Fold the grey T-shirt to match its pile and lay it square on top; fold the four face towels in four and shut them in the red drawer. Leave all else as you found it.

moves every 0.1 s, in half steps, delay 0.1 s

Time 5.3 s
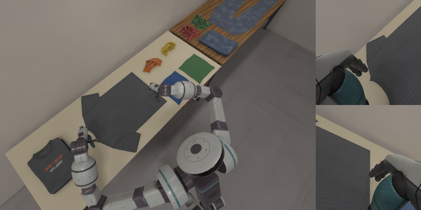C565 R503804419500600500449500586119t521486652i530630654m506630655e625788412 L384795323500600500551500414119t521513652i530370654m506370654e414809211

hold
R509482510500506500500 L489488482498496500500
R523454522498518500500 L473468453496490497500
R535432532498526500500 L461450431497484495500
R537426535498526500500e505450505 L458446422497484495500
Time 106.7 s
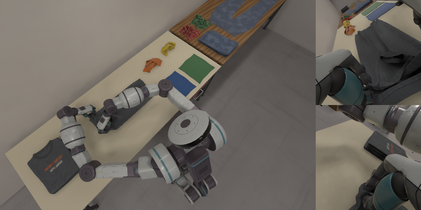C565 R406821347498600497431496427001t522549651i530571654m505571653e525774418 L370820379503600503432504427000t522450651i530430654m506429653e397795267

R517454519i500495498m500497499e520468515 L517456519
R519458519 L519456521i500505499m500501500
R521458522 L520458524m500502500
R521458522e522494516 L520456524t500495498
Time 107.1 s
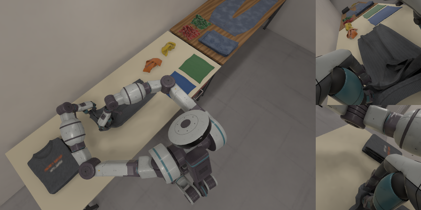C565 R410812351498600497431496427001t522549651i530570654m506570654e529766421 L374811383503600503432504427000t522450651i530430654m506429653e396793271

R522458524e522496516 L523460522t500494498i499506498
R523460522 L522460524
R524462524 L524462526
R524462526 L524462526
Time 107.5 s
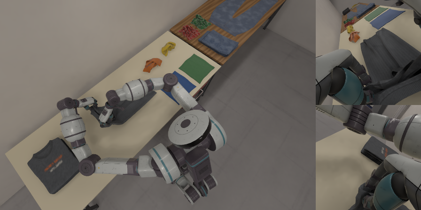C565 R414803356498600497431496427001t522549651i530571654m506570653e533764424 L378802388503600503432504427000t522450651i530431654m506431653e396791276

R526464527 L526466527m500501499
R526464527 L526466529
R526466529 L528466529
R528468529e526482514 L530468529m500501500
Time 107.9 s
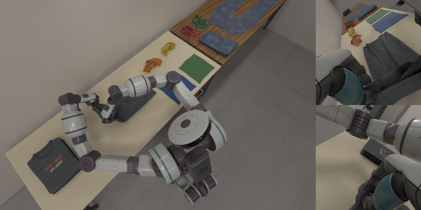C565 R419796361498600497431496427001t522549651i530571654m506570653e538761428 L383795394503600503432504427000t522450651i529431654m506431653e396789283

R530472529e532484517 L528470529
R530472529e532486517 L529472531
R529476531 L529476533
R529474533 L529474533e503486531
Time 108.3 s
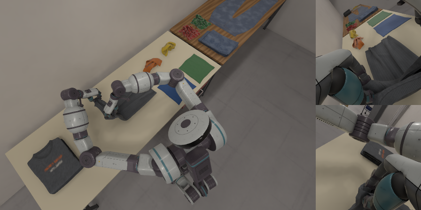C565 R425790367498600497431496428001t522549651i530571654m506570653e544759431 L389788400503600503432504427000t522450651i529431654m506431653e396787289

R531476532 L531478534e503484529
R531478532 L531478532
R531480532 L531482532
R531484534 L531482534
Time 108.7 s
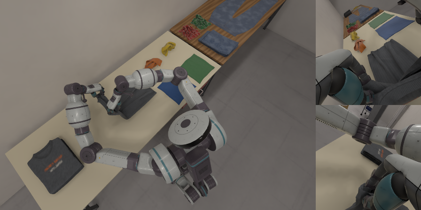C565 R431785374498600497431496427001t522549651i530571654m506570653e551757434 L395784406503600503432504427000t522450651i529431654m506431653e397785295

R533486536 L533486536
R533488536e538496516 L533488536
R533488534e536494514 L533490536e507492532
R533490534e536500514 L533492534
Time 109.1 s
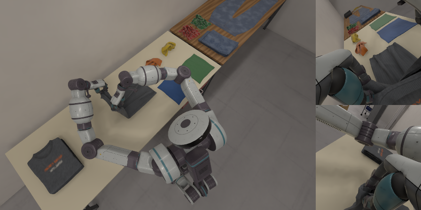C565 R438782381498600497431496427001t522549651i530571654m506570653e558757438 L402781414503600503432504427000t522450651i529431654m506431653e398784302

R533492534e538504514 L533490534
R531498532e531502511 L531498532
R517498519e521502508 L519498521
R505498507e504496501
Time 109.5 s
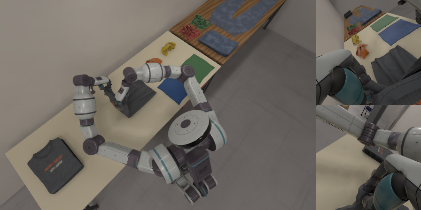C565 R445780388498600497431496428001t522549651i530571654m506570653e565757440 L409779420503600502432504427000t522450651i529431654m506431653e400783309

Re500502500
hold
hold
hold
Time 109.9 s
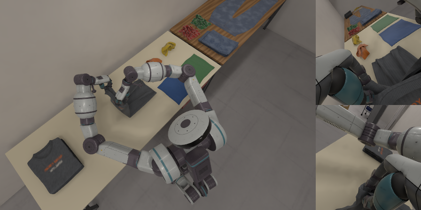C565 R445780388498600497431496428001t522549651i530571654m506570653e565757441 L409779421503600503432504427000t522450651i529431654m506431653e400782309

R502500502 L504498503
R502498500 L504498503
hold
hold
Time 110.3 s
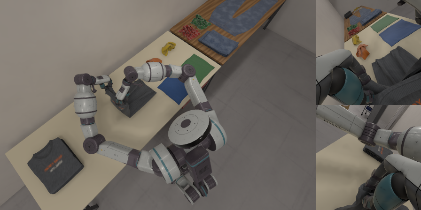C565 R445780389498600497431497428001t522549651i530571654m506570653e566757441 L410779422503600503432504427000t522450651i529431654m506431653e400782309

hold
hold
hold
R502500500
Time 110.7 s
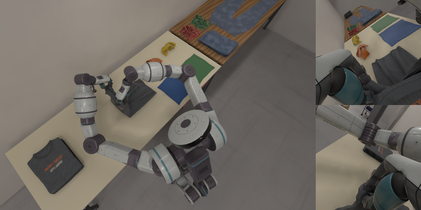C565 R445780389498600497431497428001t522549651i530571654m506570653e566757441 L410779422503600503432504427000t522450651i529431654m506431653e400782309

hold
hold
hold
hold
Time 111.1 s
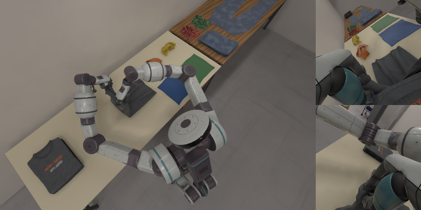C565 R446780389498600497431497428001t522549651i530571654m506570653e566757441 L410779422503600503432504427000t522450651i529431654m506431653e400782309

hold
hold
R512500514 L514500514
R526500529 L526500529
R535502536 L536502538500500502500
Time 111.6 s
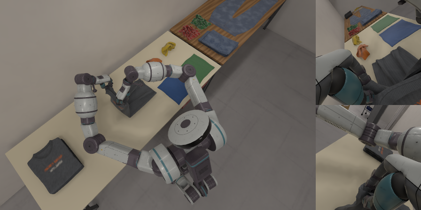C565 R447780390498600497431497428001t522549651i530571654m506570653e567757441 L411779423503600503432504427000t522450651i529431654m506431653e400782310

R536504537 L534502538
R533506534e537504510 L535506534
R531508534 L531508532
R531510534 L531510534
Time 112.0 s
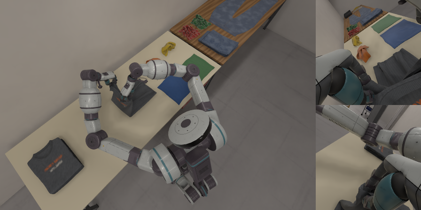C565 R454781398498600497431496428001t522549651i530571654m506570653e574760444 L418780431502600502432503427000t522450651i529431654m506431653e403782317

R533512534 L533512536
R533512534 L533514536
R531516534 L533516534
R531520532e535512508 L529518531
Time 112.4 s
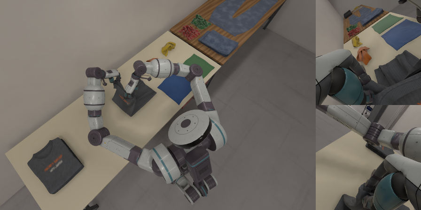C565 R461783405498600497431496428001t522549651i530571654m506570653e581762445 L425782438502600503432503427000t522450651i529431654m506431653e406783323

R529520531e537508506 L531520532e510506524
R529520531 L529522531e511504522
R529520531 L530520529e512506522
R530526529 L530526529e513512520
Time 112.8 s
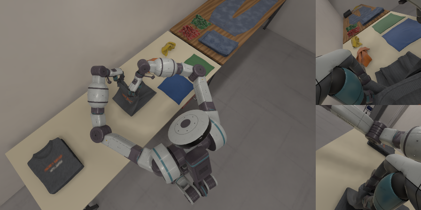C565 R467788411498600497431496428001t522549651i530571654m506570653e589765447 L431786444502600502432503427000t522450651i529431654m506431653e408785328

R528528529 L527528531
R528530529 L526530529
R526530529 L528532529
R526532529502500500500 L526532527
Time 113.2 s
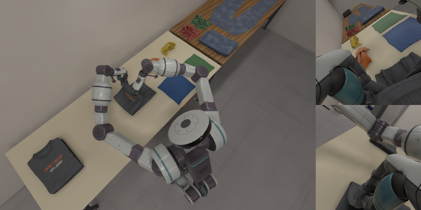C565 R472793417498600497431496428001t522549651i530571654m506570653e595769448 L437792450502600502432503427000t522450651i529431654m506431653e411787332

R524534526 L524532526
R524536524 L524534524
R524534524e528516501 L524536524
R522538524e526514500 L522540524
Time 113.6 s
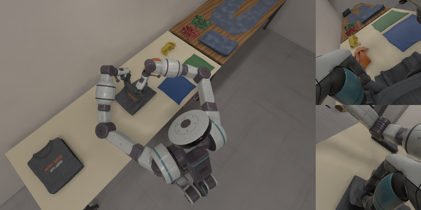C565 R478800422498600498431497427001t522549651i530571654m506570653e601773448 L442799456502600503432503427000t522450651i529431654m506431653e414790336

R520538524e529520499 L523540522
R521540522e525520498 L521540522
R519542519e525520498 L519540519
R519544519e525520498 L517544519
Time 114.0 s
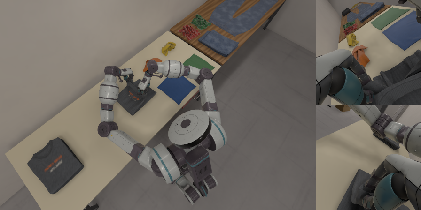C565 R482808427498600498431497427001t522549651i530571654m506570653e607777448 L446807461502600503432503427000t522450651i529431654m506431653e416794339

R517544519e521522497 L517544519
R515544517e519522497 L515544517
R513546516e519522497 L516544515
R514544514e517520497 L514546514
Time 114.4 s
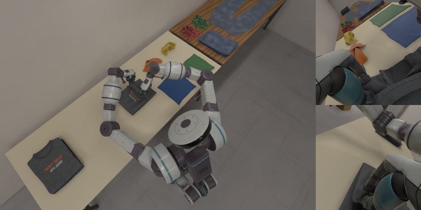C565 R485818431498600498431497427001t522549651i530571654m506570653e611781447 L449816464502600503432503427000t522450651i529431654m506431653e419798341

R514546514e517520497 L514546514
R512546512e515520496 L512546514
R510548512e513522496 L510548512
R509548510e511522496 L509548510
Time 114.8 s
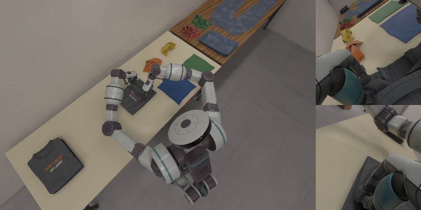C565 R488827433498600498431497427001t522549651i530571654m506570653e614786446 L452826467502600503432503427000t522450651i529431654m506431653e421802342

R509546510e511520496 L507544507
R505528505 L505528505
hold
R500500500
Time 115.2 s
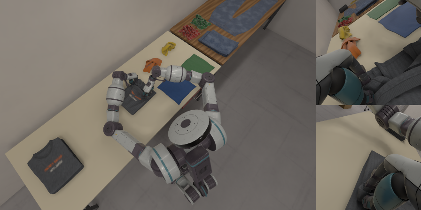C565 R489834435498600498431497427001t522549651i530571654m506569653e616789446 L453833469502600503432503427000t522450651i529431654m506431653e423806342

hold
L500502500
hold
L500502500
R498502498 L500502500
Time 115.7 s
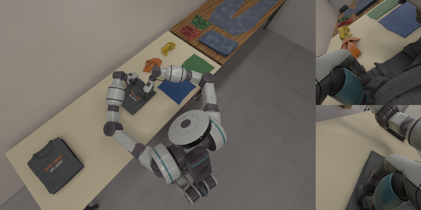C565 R489834435498600498431497427001t522549651i530571654m506569653e616789446 L453833468502600503432503427000t522450651i529431654m506431653e423806342

hold
hold
hold
R504500503502500498500 L502500502500500498500i500506498
R505500505503500496500t500503499i500497499m501500500 L503500505503500496500t500497499i500504498m500499500
